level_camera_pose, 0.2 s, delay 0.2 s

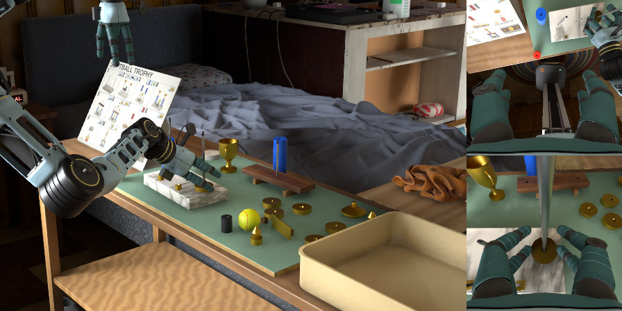R -69 582 1587, 64 62 46, 59 -1 -81, 38, tips 19 -27 131, 19 27 131, -19 28 131, -19 -28 131. L -295 304 1706, 0 100 0, 46 0 -89, 112, tips 19 66 131, 19 -66 131, -19 -66 131, -19 66 131. Base. Camera 654, 0 31 95, 100 0 0
R483646647564562546559499419038t500500500i500500500m500500500r500500500 L426576677500600500546500411112t500500500i500500500m500500500r500500500 B500500500

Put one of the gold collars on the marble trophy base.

R483646647564562546559499419057t500490500i500510500m500498498r500502499
